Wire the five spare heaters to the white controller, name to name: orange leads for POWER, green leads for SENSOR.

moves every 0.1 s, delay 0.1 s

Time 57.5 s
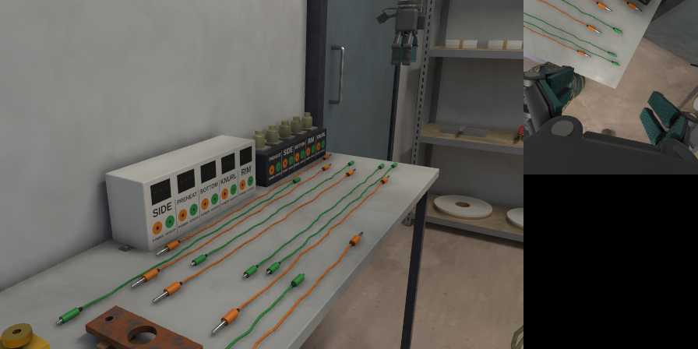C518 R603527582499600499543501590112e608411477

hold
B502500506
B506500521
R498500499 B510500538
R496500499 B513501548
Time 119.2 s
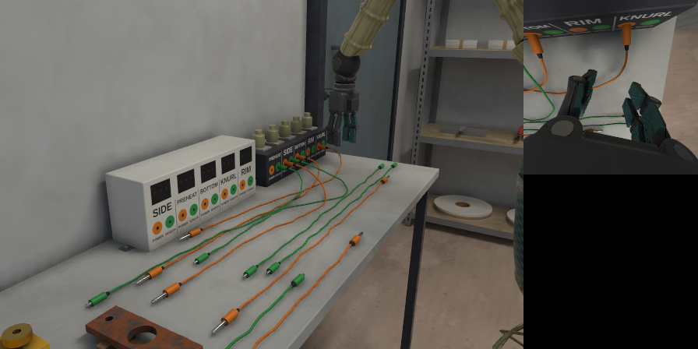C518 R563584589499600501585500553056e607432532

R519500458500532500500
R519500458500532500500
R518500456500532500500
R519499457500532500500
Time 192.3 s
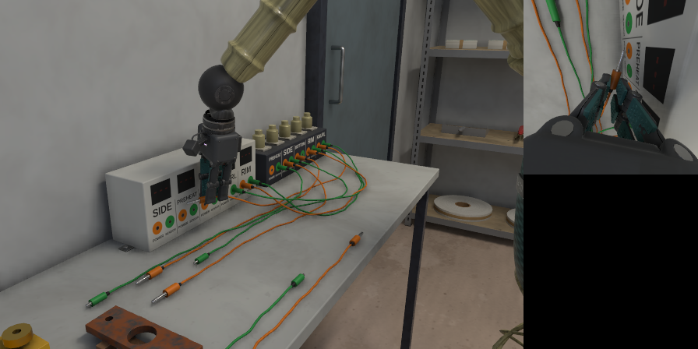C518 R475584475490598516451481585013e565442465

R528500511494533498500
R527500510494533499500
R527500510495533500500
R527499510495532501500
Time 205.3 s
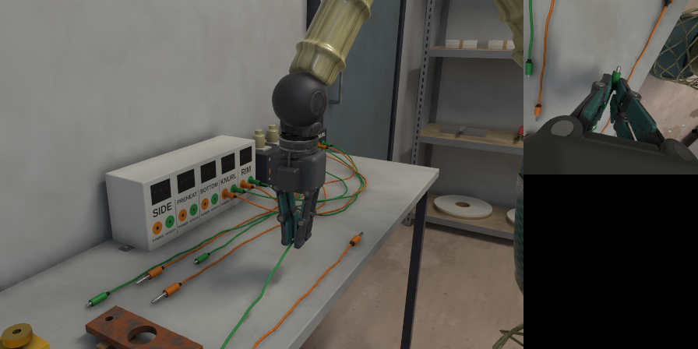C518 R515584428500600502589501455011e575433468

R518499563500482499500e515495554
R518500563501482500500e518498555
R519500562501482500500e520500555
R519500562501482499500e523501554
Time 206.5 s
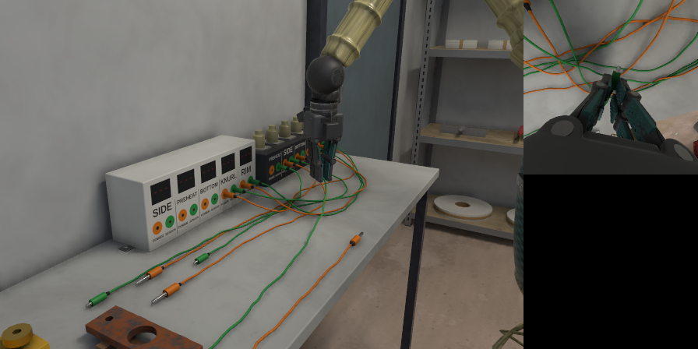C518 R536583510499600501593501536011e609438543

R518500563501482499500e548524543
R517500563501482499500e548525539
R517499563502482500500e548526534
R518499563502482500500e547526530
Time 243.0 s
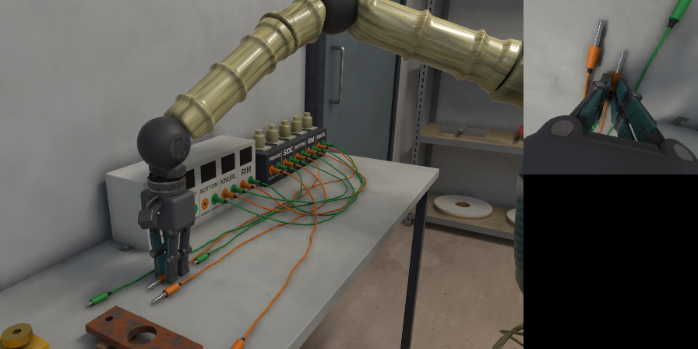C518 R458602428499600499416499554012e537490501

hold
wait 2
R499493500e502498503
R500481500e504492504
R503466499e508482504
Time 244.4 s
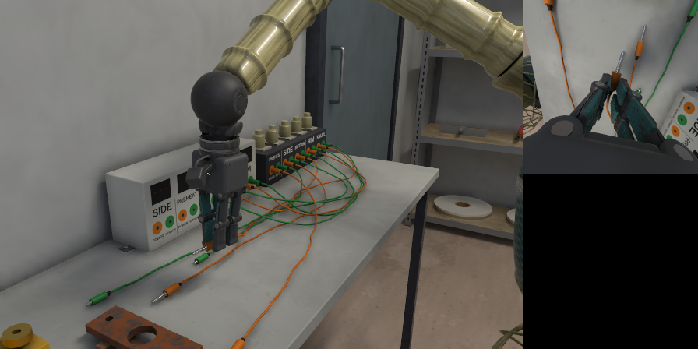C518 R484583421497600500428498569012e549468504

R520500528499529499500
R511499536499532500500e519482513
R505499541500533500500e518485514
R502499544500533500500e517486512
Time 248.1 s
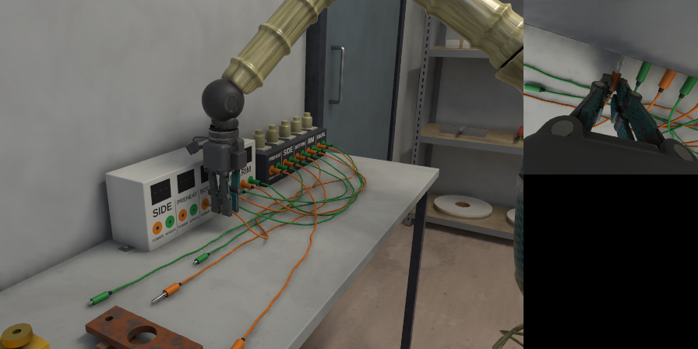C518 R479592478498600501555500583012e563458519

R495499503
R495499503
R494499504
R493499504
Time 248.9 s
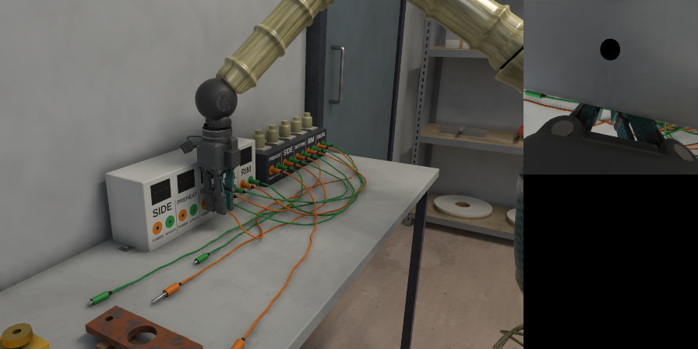C518 R476592480499600501555500584012e561460520

R492499505
R493499504
R493499504
R493499505
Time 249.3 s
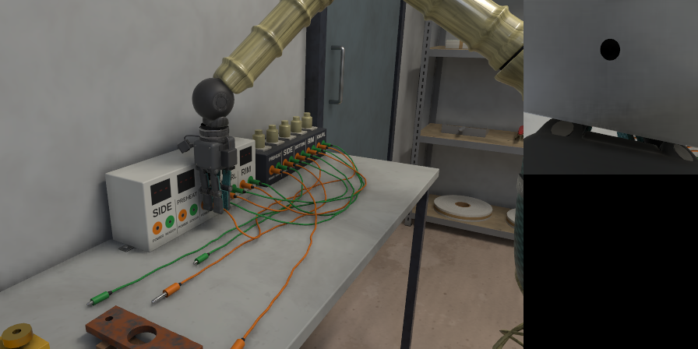C518 R474592481499600501555500583012e561461520

R493499505
R492499505e499504504
Re499504504
R490500506
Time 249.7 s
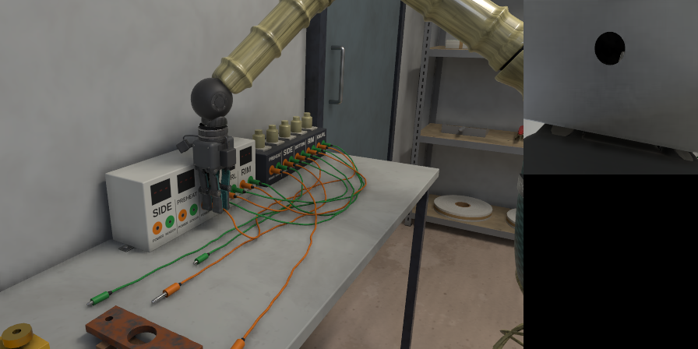C518 R473592481499600501555500584012e560462521

R490500507
R499501500500500500500
R499500500501500501500
hold
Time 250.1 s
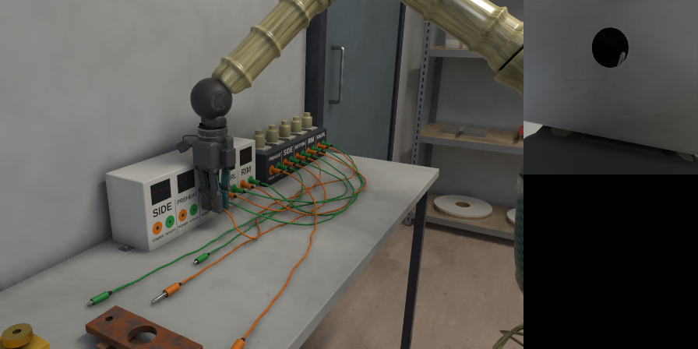C518 R473592481499600500555500584012e561463521

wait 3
R500500499
R501501498
hold
hold
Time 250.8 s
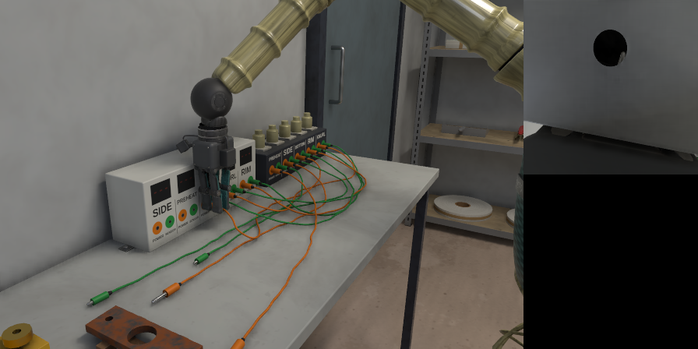C518 R473592481499600500555500583012e561462521

R501501499501499501511
R500501499
R500500499
R500499499
R501498499
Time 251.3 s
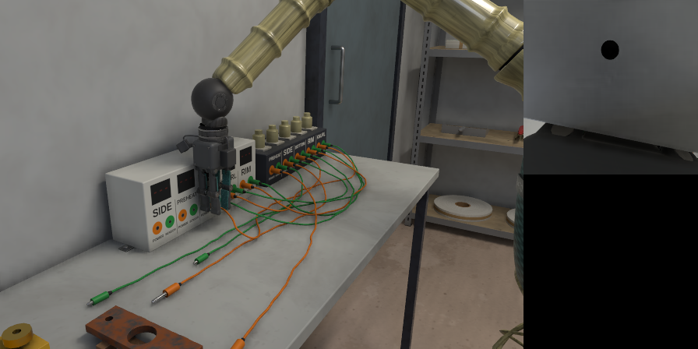C518 R473592481499600501554500584024e561462521

R502495499
R503488497
R505481495500500500533
R505480492500496500500
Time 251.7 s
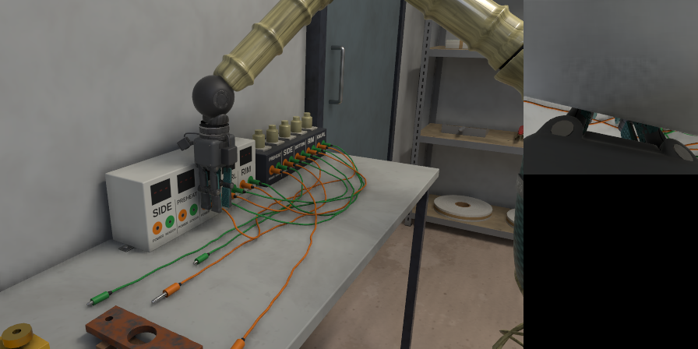C518 R474590481498600501554500584023e562460520

R504484490500491500500e507495504
R501492485500484500500e501502505
R498498480500476500500e495508503
R496501476501471500500e492511502
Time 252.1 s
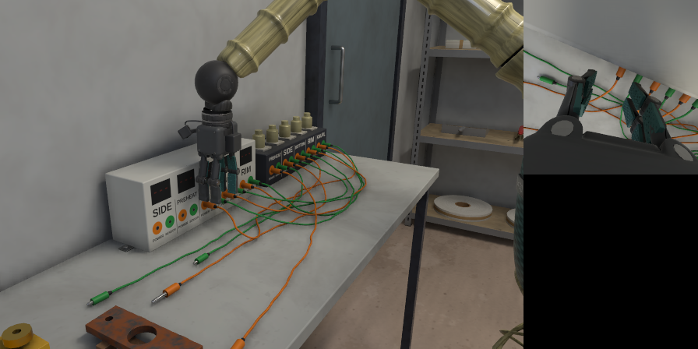C518 R476583476498600501542500591056e565457521

R496500474501469500500
R496500473500467500500
R496500473500467500500
R496501473500467499500e489515501
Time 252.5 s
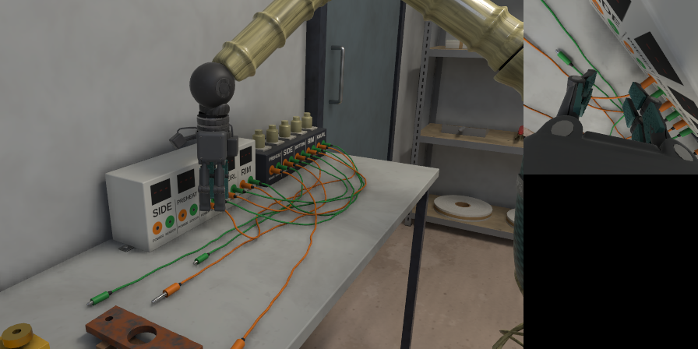C518 R474583465497600501497499600056e561462521

R496501473500467500500e489517502
R496501474500468500500e489515500
R496500474500468500500e489514498
R496501476500471500500e489514497
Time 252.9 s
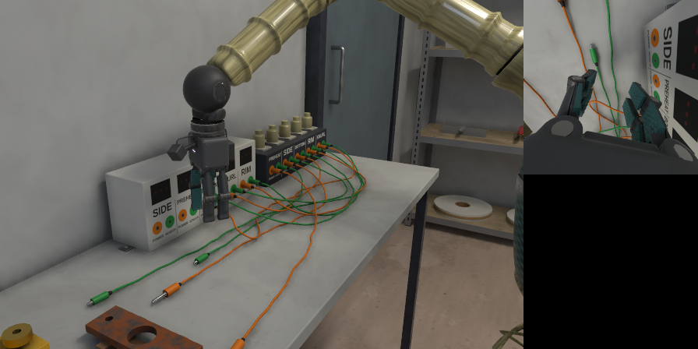C518 R473583454497600500449499586056e556468521

R497503480500475500500e490513497
R498507485500481500500
R499512489500487500500
R499515494500493500500
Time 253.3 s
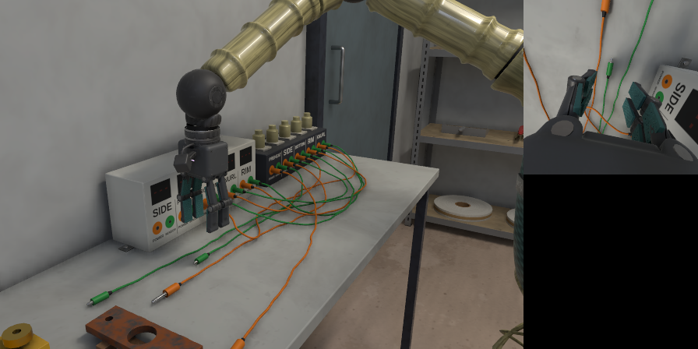C518 R472585445498600500421498561056e551474519

R499515498
R500511500
R501506500
R501502500
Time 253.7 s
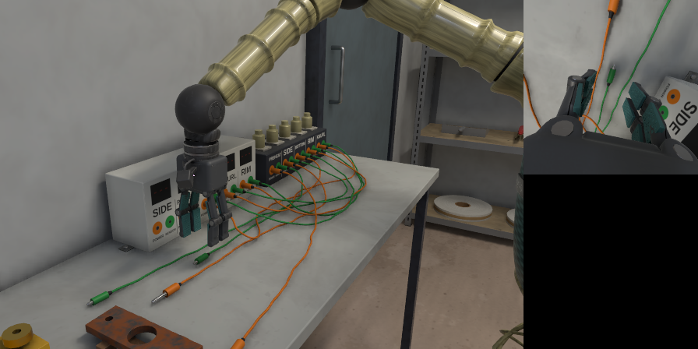C518 R472591443498600500417498556056e549477517

hold
R500500500
hold
R500501500500500500466
R501508501
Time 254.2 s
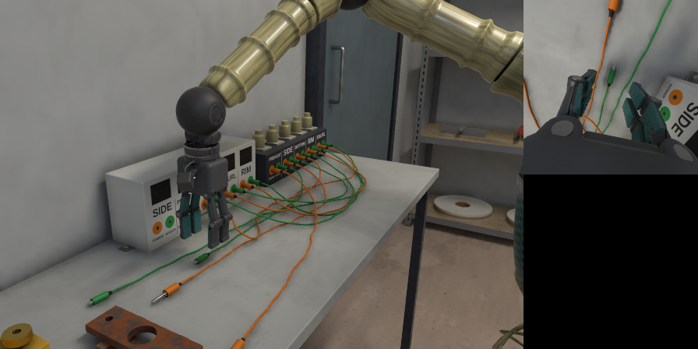C518 R472592443498600500417498556056e549477518

R502516502e497509503
R502522502500499500500e495513503
R502523502
R501517500
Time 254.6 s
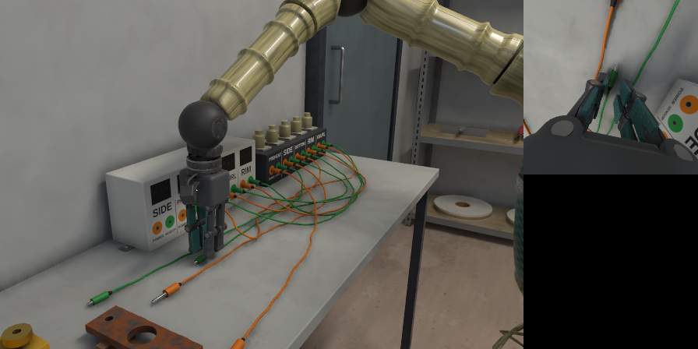C518 R472599444498600499417499555022e547481518

R500510499
R499505499500500500478
hold
R499505500499500501500
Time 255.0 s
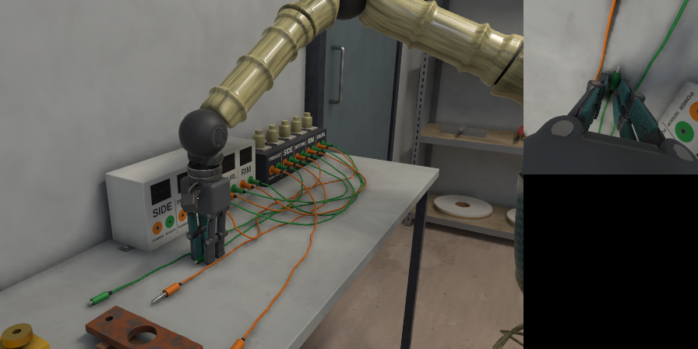C518 R473602444499600500417499555013e546483517

hold
hold
hold
R499494501
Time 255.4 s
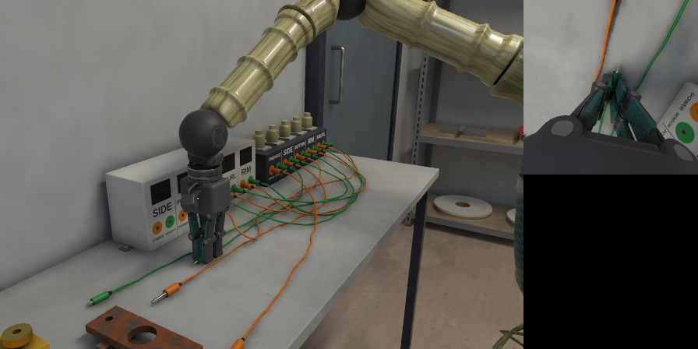C518 R473602444499600499417499555011e546483518

R499482501
R500467500500502501500e510484504
R501459499500504500500e512481503
R500465500500509500500e511481500
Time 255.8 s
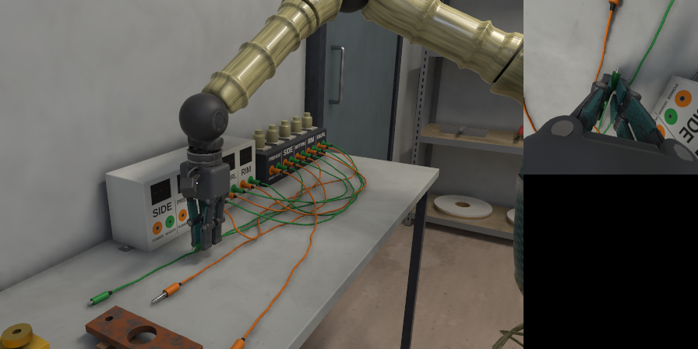C518 R473592444497600499418498557011e549479519

R500476501500516500500e508483496
R500488502500524500500e505485492
R500495502500530500500e503486489
R499499502500533500500
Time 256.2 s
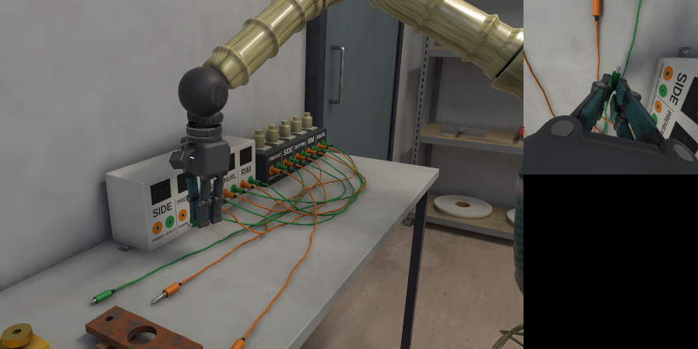C518 R473583445497600500437498578011e553471518

R499500502499534500500
R500499503500535500500e503486485
R500499503500534501500
R499499503500534501500
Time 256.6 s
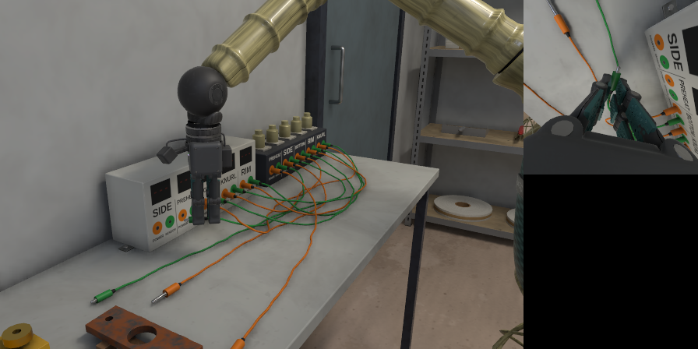C518 R472583446497600500484499599011e554465511

R500500503500534500500
R499500503500533500500e502489484
R499501503500530501500
R498504504500523501500
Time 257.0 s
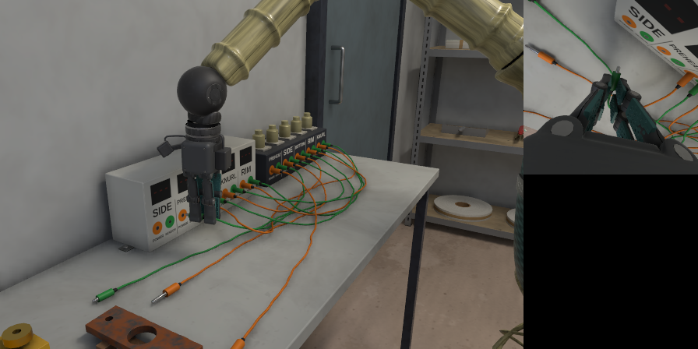C518 R472583447497600502534500594011e555459503

R496509504500517500500
R490518507500510500500
R486523510500504500500
R485517511e489518506
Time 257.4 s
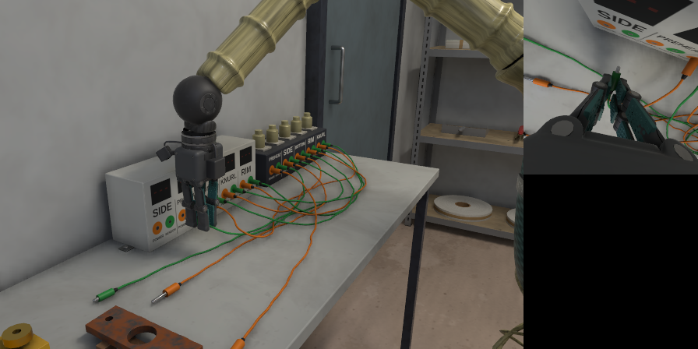C518 R469589450498600502554500584011e554459498

R487507510
R490500507
R494499504
hold
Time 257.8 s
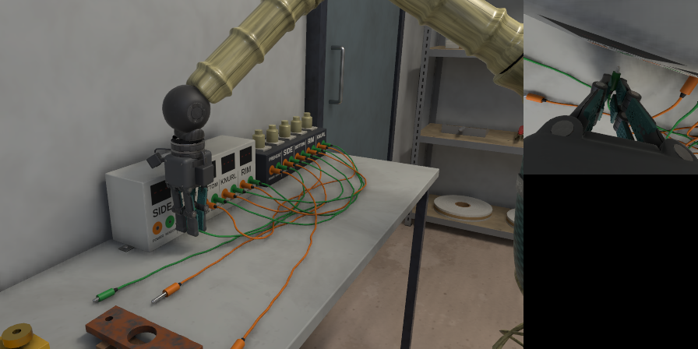C518 R463592453497600502554500584011e550465500

hold
hold
hold
R499501500
R498501502499500499500
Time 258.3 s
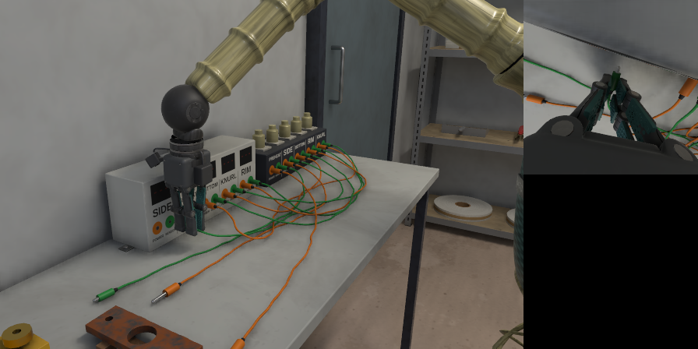C518 R463592454497600502554500584011e550465500

R498501504
R497500505
R496500504
R495499502
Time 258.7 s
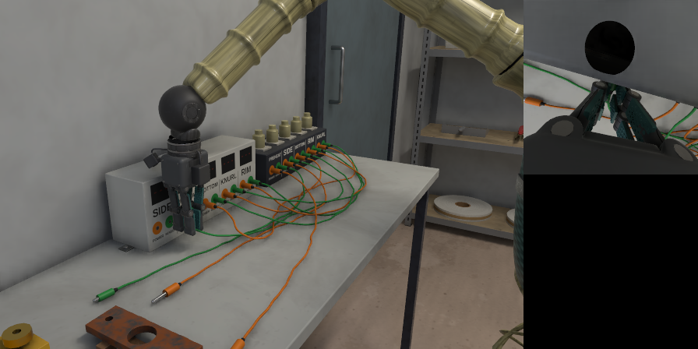C518 R462592455498600501554500584011e550466502

R495500503
R495499504
R495500503
R495500503
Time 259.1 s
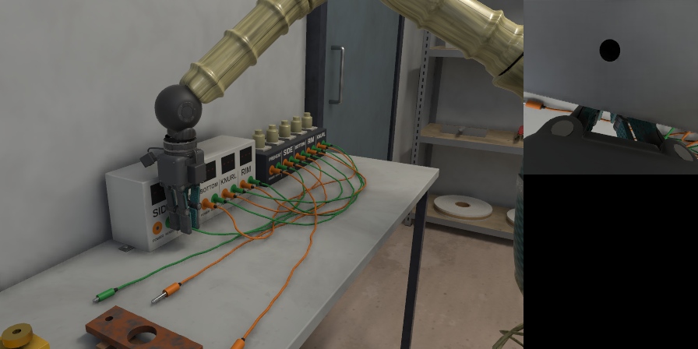C518 R460592456498600501554500584011e549468502

R494500504
R494500504500500501500
R493500505
R492500505
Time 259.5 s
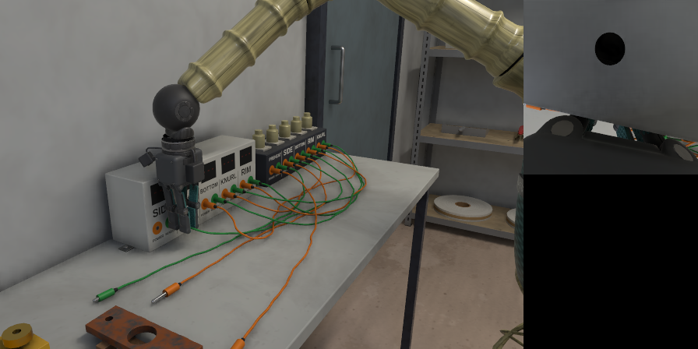C518 R459592457499600500554500584011e548469503

R491500505
R492500505
hold
R492501506
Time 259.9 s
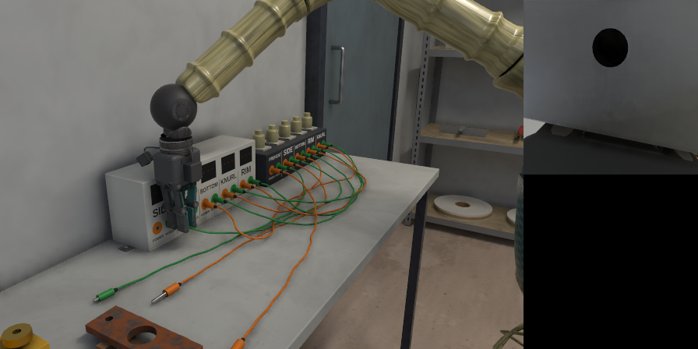C518 R458592457500600500554500584011e548470503

R491501506
R499501500500500500500
R499501500500500501500
hold
